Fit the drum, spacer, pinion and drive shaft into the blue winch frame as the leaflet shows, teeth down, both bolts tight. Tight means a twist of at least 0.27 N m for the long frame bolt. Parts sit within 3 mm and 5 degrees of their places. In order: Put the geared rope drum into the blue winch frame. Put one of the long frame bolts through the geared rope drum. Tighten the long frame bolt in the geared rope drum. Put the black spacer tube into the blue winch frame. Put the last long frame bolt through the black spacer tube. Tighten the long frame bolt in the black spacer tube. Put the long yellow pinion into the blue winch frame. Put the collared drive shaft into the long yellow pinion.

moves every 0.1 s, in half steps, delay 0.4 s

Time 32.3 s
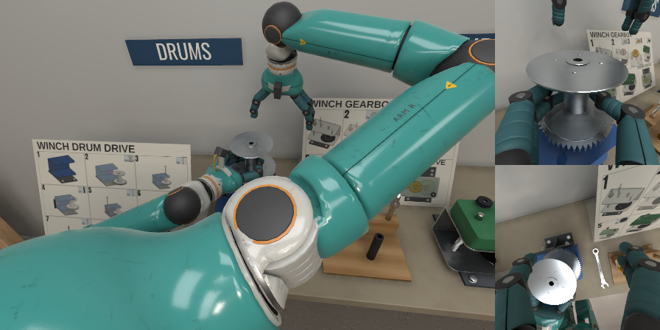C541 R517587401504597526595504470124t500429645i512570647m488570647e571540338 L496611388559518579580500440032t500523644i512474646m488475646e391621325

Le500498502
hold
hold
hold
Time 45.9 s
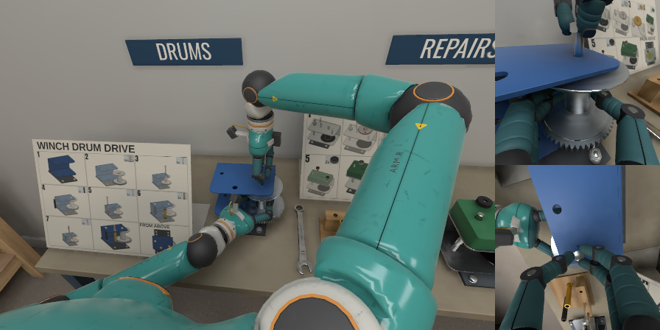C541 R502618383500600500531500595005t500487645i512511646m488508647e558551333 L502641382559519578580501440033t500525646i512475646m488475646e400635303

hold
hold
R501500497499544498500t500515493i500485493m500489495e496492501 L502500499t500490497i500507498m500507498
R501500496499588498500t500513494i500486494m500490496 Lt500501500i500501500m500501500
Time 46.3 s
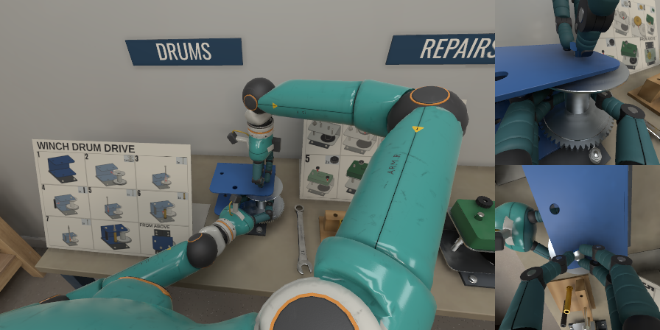C541 R502621383500600500531500595005t500487645i512511646m488508647e558552334 L502641382559519578580501440033t500525646i512475646m488475646e400635303

R501502496499604498500t500512495i500487494 Lt500502500i500499500m500499500
R501502496499604498500i500488495m500490496e496492501 Lt500503500i500498500m500498500
R501500496499606498500t500511496m500491496 Lt500503500i500497500m500496500
R501502496500606500500i500489495 L499502498t500508500i500492500m500492500
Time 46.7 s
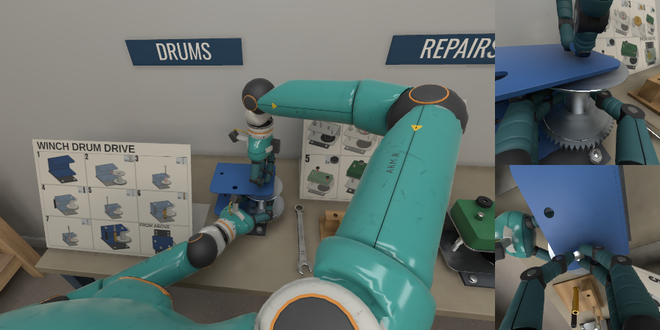C541 R502621383500600500551500586005t500487645i512511646m488508647e558552334 L502641382559519578580501440034t500525646i512474646m488475646e400635302

R503502495500608500500t500510495m500492496 Lt500512500i500488500m500487500
R503500495499606498500t500511496e497488499 L497502497t500510500i500491500m500491501
R501500496497606499500 L484500482
R500500494499606498500i500491496m500494498 L472498465
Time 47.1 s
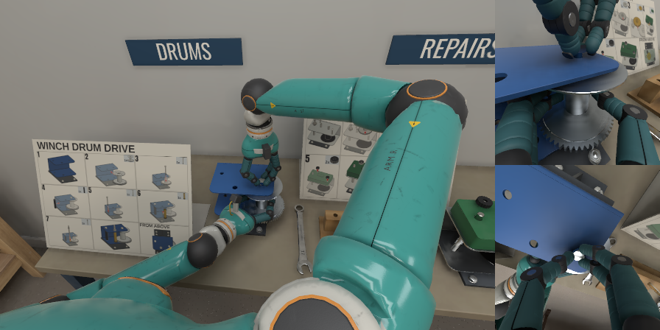C541 R502621383500600500597500525006t500487646i512511646m488508647e557550334 L502641382559518578580501439041t500529646i512471647m488471646e401635303

R500500494499608498500 L466498454e457518478
R500502494499606498500t500512495m500495498 L462496449e453518473
R501502496499606498500 L459496446e454520465
R500500494499606498500 L458498444501498497500e456522458
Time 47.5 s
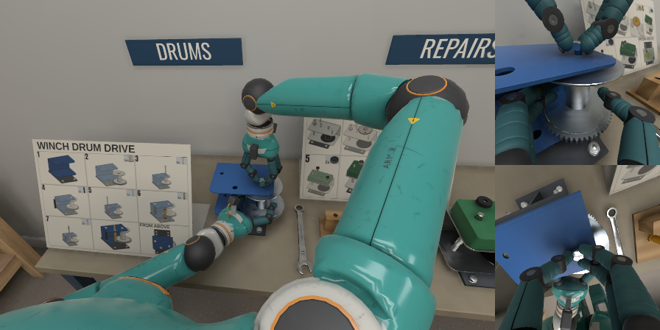C541 R502622383500600500586500449006t500486646i512510646m488507646e556549334 L500641379559519578580501440062t500540646i512461647m488461647e399635302

R500502494500606500500 L456500443506496494500e460528442
R501502496498606501500e496488499 L453498440512494492500e463532420
R501500496497606499500 L450498432515492489500e472536391
R501500496499606498500 L450500432516490486500e493540353
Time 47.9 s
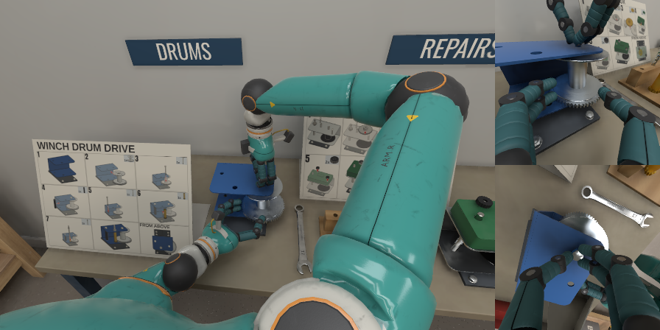C541 R502622383500600501525501403006t500485646i512510645m488507646e556547334 L491641368559519578580501440062t500540646i512461647m488461647e389640295

R500502494499606498500 L460502448515492489500e514530358
R500500494500606500500 L474502466513494494500e521516392
R501502496500606500500 L489500485e518506441
R501502496497606499500
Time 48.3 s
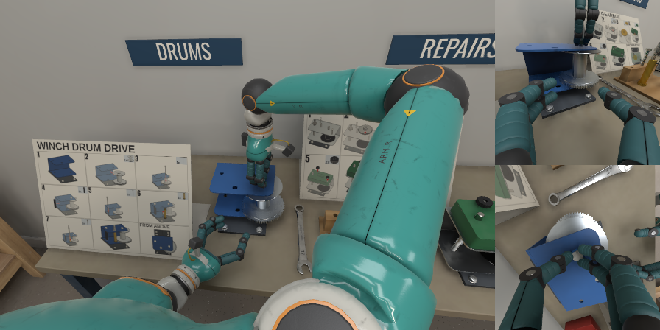C541 R502622383500600500449501414006t500485646i512509645m488507646e555545334 L481641354556508582583500444062t500540646i512461647m488461647e381646278

R500500494497606499500
R500500494500600500500
R500502494500562500500
hold
